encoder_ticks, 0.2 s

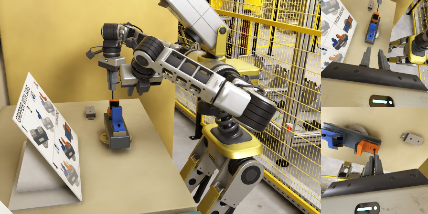R joints 110 37 -87 107 -70 99 -135, 389 -124 183, 0 0 -100, 45 -89 0, 4. L joints 115 71 -87 104 -40 84 -47, 377 209 272, 0 -70 -71, -100 0 0, 22. Torso joints 360. Base. Camera 607 1196 611, -28 -89 -36, -96 29 3
3295,2474,1060,3270,1247,3178,516,4,3353,2856,1059,3237,1589,3003,1508,22,360,0,0,2048

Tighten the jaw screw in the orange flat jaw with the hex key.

3295,2475,1060,3270,1247,3178,518,0,3353,2857,1059,3237,1589,3003,1508,22,360,0,0,2048
